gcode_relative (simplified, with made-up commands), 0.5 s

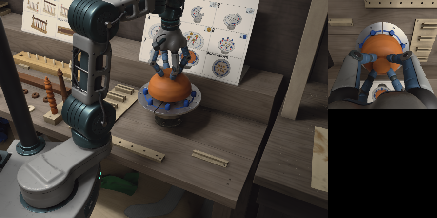R 365 413 211, 0 0 -100, -38 92 0, 41, tips 0 -32 157, 29 0 157, 0 28 157, -32 0 157. Base. Camera 424 -576 786, -6 80 -60, 100 8 0

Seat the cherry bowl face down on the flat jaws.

G91 G1 X-1.3 Y0.9 Z-5.2 A0.0 B0.0 C0.0 S26.6
M100 (index) 0.6 1.0 -0.1
M100 (ring) -0.7 1.0 0.2
